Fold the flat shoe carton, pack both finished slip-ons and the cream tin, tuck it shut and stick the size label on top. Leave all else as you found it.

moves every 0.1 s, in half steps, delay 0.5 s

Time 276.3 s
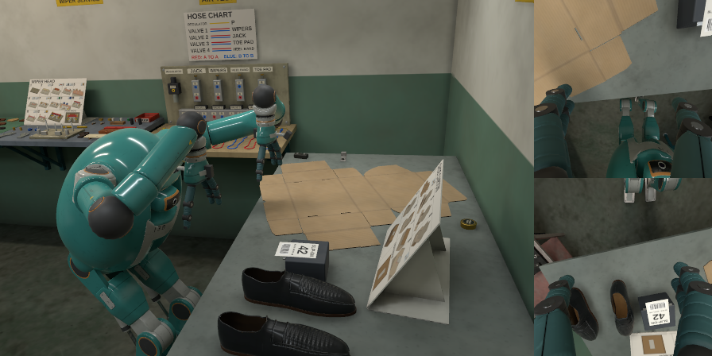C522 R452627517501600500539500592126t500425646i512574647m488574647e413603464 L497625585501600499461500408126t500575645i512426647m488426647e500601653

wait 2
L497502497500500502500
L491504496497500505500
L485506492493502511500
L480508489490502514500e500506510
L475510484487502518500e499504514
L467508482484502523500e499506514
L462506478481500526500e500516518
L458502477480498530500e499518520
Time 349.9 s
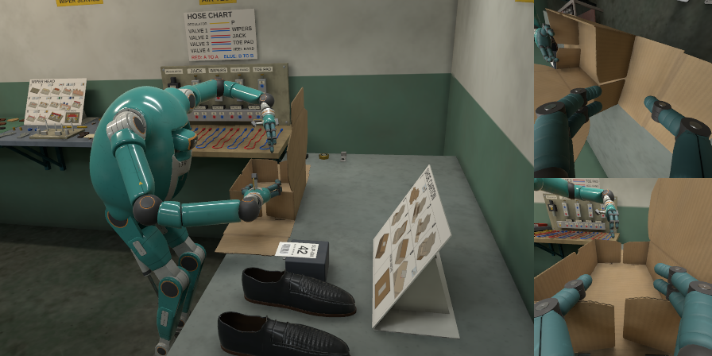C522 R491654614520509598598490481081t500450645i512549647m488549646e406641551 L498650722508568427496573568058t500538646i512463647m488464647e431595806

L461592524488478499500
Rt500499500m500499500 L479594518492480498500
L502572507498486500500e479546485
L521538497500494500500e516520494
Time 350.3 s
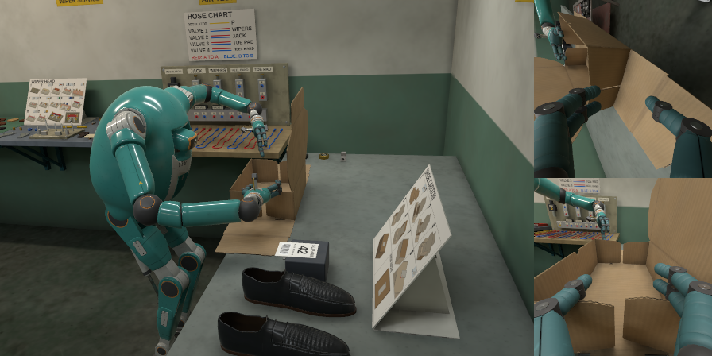C522 R491654614520509598598490481081t500450645i512549647m488548646e406641551 L486657729517557420490582556059t500539646i512463647m488463647e409609811

L524514495e523508497
Rt500500499 L513504499
hold
hold
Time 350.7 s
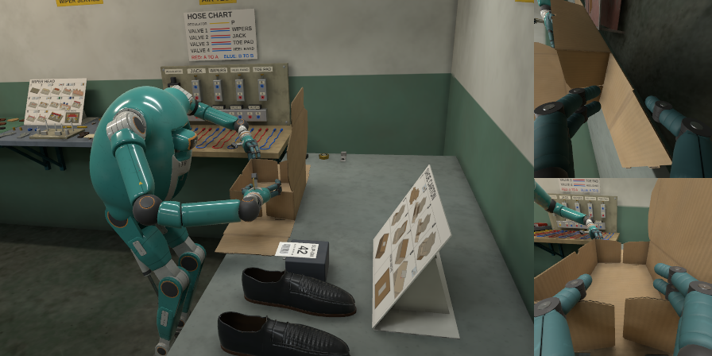C522 R491654614520509598598490481082t500450646i512549647m488549647e406641551 L479676733530550419483587547059t500539646i512463647m488463647e396623807

hold
L524500494
Rt500498500 L544494488t500501500i500499500m500499500
L547466491500504500500
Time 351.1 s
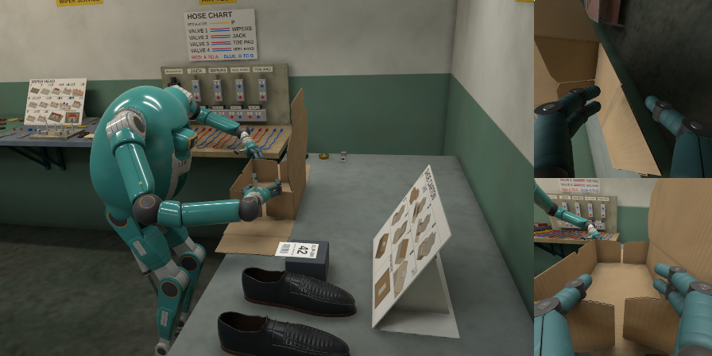C522 R491654614520509598598490481082t500450646i512549647m488549647e405640551 L483679733531550419483587547059t500539646i512463647m488463647e399625807

Rm500500499 L536438496498510500500t500502500i500498500m500498500
Rt500498500m500500499 L523418499498512500500e532460512
Rm500501500 L511410498498514500500t500502500i500498500m500498500e526454512
L506412485498518500500e531460508
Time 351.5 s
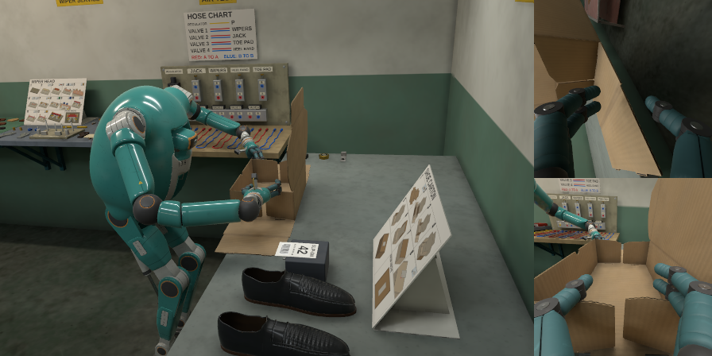C522 R491654614520509598598490481080t500451645i512549647m488549647e405641551 L486679732531550419482587547059t500539646i512463647m488463647e404626806

L508414469496522499500t500501500i500498500m500498500e543466502
L510416459496522501500
L512418451498522501500
Rm500498501 L513430439498524500500t500498500
